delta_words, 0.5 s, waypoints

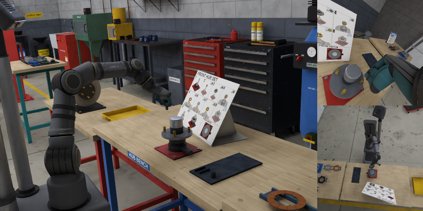R 1 432 1447, 12 97 20, 88 -1 -48, 0, tips 18 37 67, 15 40 105, 5 37 62. Base. Camera 639, -2 28 96, 100 7 0

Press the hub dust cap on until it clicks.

R left 3 up 2 near 2 tipaway 0t498491524i499522503m500506519 B500500500
